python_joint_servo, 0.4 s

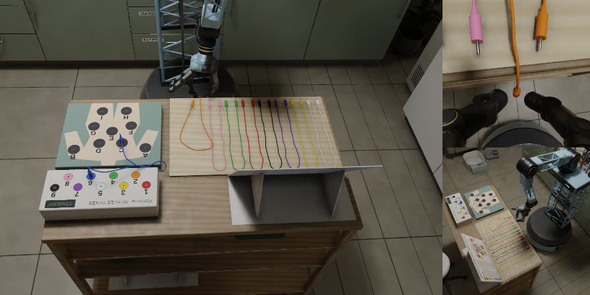R joints -3 70 -1 130 15 -44 96, 533 -37 778, 39 -17 -90, -29 -96 6, 20, tips 0 -23 176, 30 121 161, 0 20 178, -30 124 157. Torso joints 705. Base. Camera 1691 -246 1970, -58 16 -80, 19 98 6
arm.servo_j([-0.052, 1.222, -0.019, 2.275, 0.254, -0.771, 1.676])
arm.gripper.move(0.020)
arm.move_thumb(0.000, -0.023, 0.176)
arm.move_index(0.030, 0.121, 0.161)
arm.move_middle(0.000, 0.020, 0.178)
arm.move_ring(-0.030, 0.124, 0.157)
torso.move(0.705)
base.move(0.000, 0.000, 0.000)

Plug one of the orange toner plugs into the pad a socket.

arm.servo_j([-0.033, 1.249, -0.018, 2.271, 0.210, -0.842, 1.681])
arm.move_index(0.030, 0.125, 0.157)
arm.move_ring(-0.030, 0.125, 0.157)
